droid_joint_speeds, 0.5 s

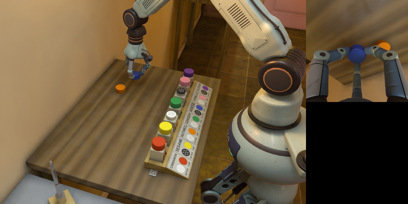R joints 32 37 93 5 44 -49, 451 -292 912, 1 -1 -100, 97 23 1, 35, tips 0 -26 146, 22 13 146, -22 13 146. Torso joints 289. Base. Camera 351 750 1570, 1 -79 -61, -100 -5 4

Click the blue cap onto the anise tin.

[-0.04, -0.56, 0.83, 0.03, -0.28, -0.56, 0.85, 0.000, 0.000, 0.000, 0.000, 0.000, 0.000, 0.000, 0.000, 0.000, 0.000, 0.000, 0.000, 0.000]
